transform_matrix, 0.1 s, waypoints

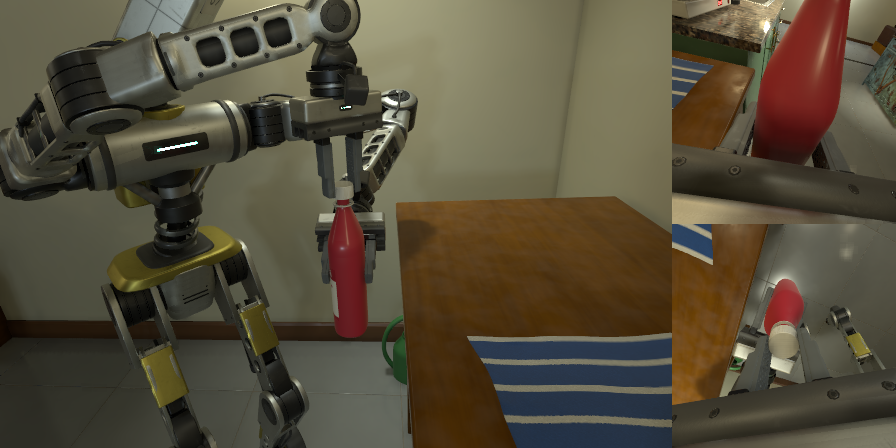R 459 99 255, 0 0 -100, -17 -99 0, 29. L 468 91 123, 68 -69 -26, -71 -70 -1, 52. Camera 892 -247 433, -73 56 -39, 63 77 -7
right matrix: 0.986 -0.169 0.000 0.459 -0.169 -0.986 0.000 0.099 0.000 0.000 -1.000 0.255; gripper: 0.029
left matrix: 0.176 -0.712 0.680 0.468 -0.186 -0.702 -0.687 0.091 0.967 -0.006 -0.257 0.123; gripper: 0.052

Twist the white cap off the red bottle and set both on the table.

right matrix: 0.891 0.454 0.000 0.459 0.454 -0.891 -0.001 0.099 0.000 0.001 -1.000 0.257; gripper: 0.023
left matrix: 0.179 -0.701 0.690 0.468 -0.182 -0.713 -0.677 0.091 0.967 -0.005 -0.255 0.123; gripper: 0.046
